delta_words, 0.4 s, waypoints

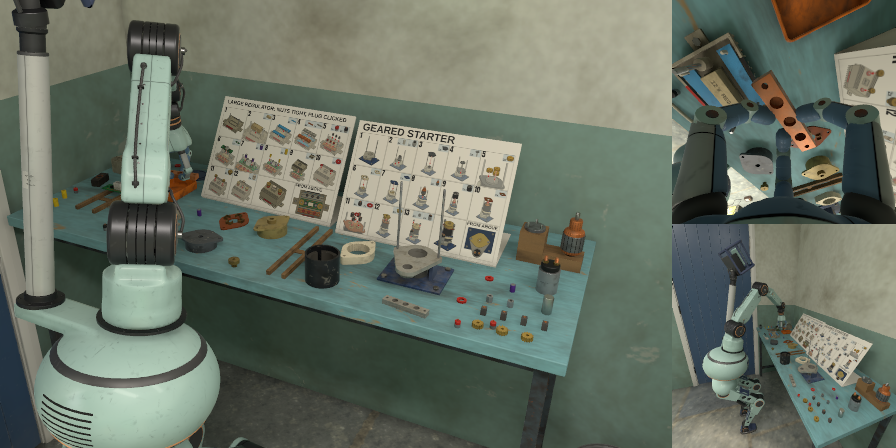R -414 678 1653, 4 99 9, 98 -6 21, 23, tips 0 -19 132, 20 11 133, -15 8 131. Base. Camera 783, 1 44 90, 100 -1 0

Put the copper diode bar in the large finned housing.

R left 74 down 11 near 71 tipaway 5 cw 6 tipright 2 close 16t500503498i493495496m505498497 B500500500
